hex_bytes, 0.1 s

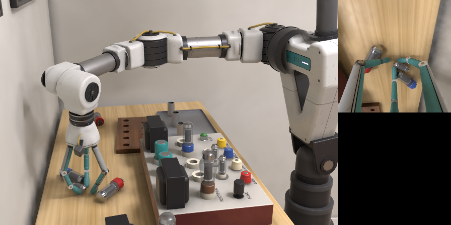R -227 554 943, -6 99 14, -90 -11 41, 25, tips 0 -23 200, 15 8 201, -15 7 201. Base. Camera 570, 0 34 94, 100 1 0

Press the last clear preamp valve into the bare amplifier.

7DE7FC76981281483AF0D800800800800800800800800800800800800
